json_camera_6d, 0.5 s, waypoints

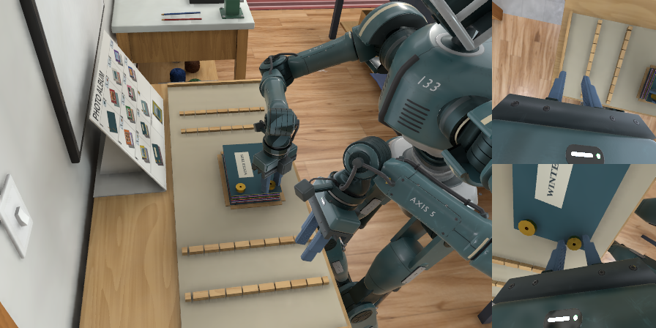R 66 53 1126, -6 72 70, 75 -43 51, 33. L 109 150 785, -40 77 50, -16 -59 79, 30. Base. Camera 884, 5 -72 -70
{"right": {"position": [0.066, 0.053, 1.126], "rotation": [-0.664, -0.548, 0.509, 0.745, -0.432, 0.507], "gripper": 0.033}, "left": {"position": [0.109, 0.150, 0.785], "rotation": [-0.902, -0.233, -0.364, -0.164, -0.595, 0.787], "gripper": 0.030}, "base": [0.000, 0.000, 0.000]}

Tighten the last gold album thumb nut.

{"right": {"position": [0.065, 0.053, 1.127], "rotation": [-0.911, -0.325, 0.254, 0.408, -0.622, 0.668], "gripper": 0.033}, "left": {"position": [0.109, 0.150, 0.785], "rotation": [-0.902, -0.233, -0.364, -0.164, -0.595, 0.787], "gripper": 0.030}, "base": [0.000, 0.000, 0.000]}
